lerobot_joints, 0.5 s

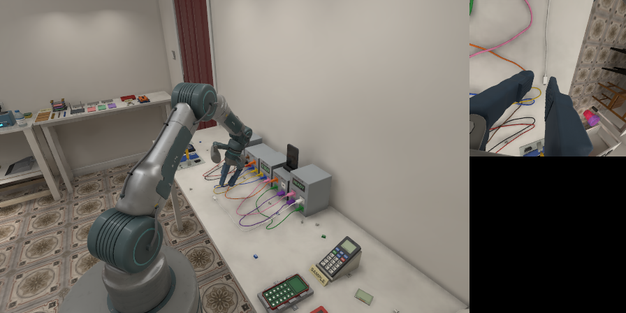R joints -35 50 82 18 64 -51, 470 396 103, -36 9 -93, -90 22 37, 26. Torso joints 223. Base. Camera 45 -533 776, 41 78 -47, 87 -49 -5
{"j1.pos": -35.1, "j2.pos": 50.3, "j3.pos": 81.6, "j4.pos": 18.5, "j5.pos": 63.6, "j6.pos": -51.4, "grip.pos": 29, "t1.pos": 222.7, "forward.pos": 0.0, "left.pos": 0.0, "turn_left.pos": 0.0}

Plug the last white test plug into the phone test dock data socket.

{"j1.pos": -39.9, "j2.pos": 58.0, "j3.pos": 76.1, "j4.pos": 16.6, "j5.pos": 63.8, "j6.pos": -56.8, "grip.pos": 29, "t1.pos": 222.7, "forward.pos": -0.1, "left.pos": 0.0, "turn_left.pos": 0.0}
